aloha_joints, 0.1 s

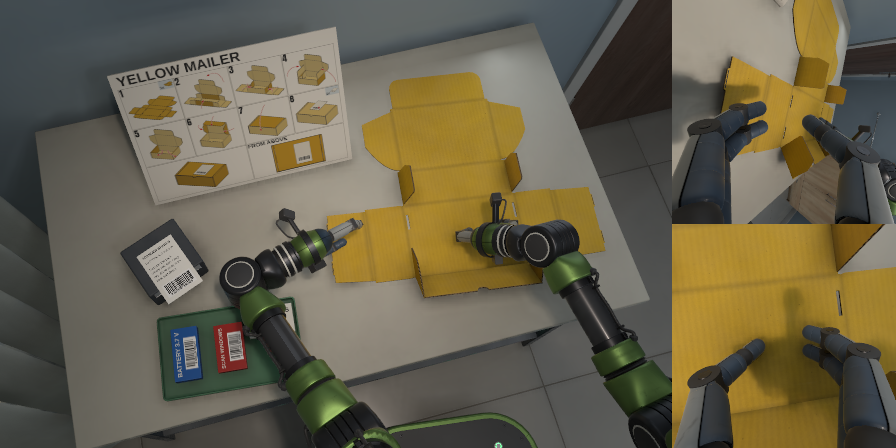R joints -17 3 86 30 -58 90, 563 -61 823, 43 -11 -90, -6 -99 9, 41, tips 0 -30 145, 12 28 147, -12 28 146. L joints 26 12 67 89 -94 69, 573 222 896, 40 -66 -63, 12 -65 75, 38, tips 0 29 145, 12 -27 146, -12 -25 146. Torso joints 705. Base. Camera 158 316 2144, 33 -6 -94, -14 -99 1
[0.459, 0.203, 1.172, 1.558, -1.633, 1.198, 0.30, 0.000, 0.029, 0.145, 0.012, -0.027, 0.146, -0.012, -0.025, 0.146, -0.289, 0.054, 1.493, 0.531, -1.013, 1.572, 0.32, 0.000, -0.030, 0.145, 0.012, 0.028, 0.147, -0.012, 0.028, 0.146, 0.705, 0.000, 0.000, 0.000]

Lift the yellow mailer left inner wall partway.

[0.517, 0.270, 1.054, 1.457, -1.662, 1.197, 0.32, 0.000, 0.029, 0.145, 0.012, -0.027, 0.146, -0.012, -0.027, 0.146, -0.297, 0.062, 1.462, 0.514, -1.005, 1.579, 0.44, 0.000, -0.044, 0.147, 0.012, 0.028, 0.146, -0.012, 0.028, 0.147, 0.704, 0.000, 0.000, 0.000]
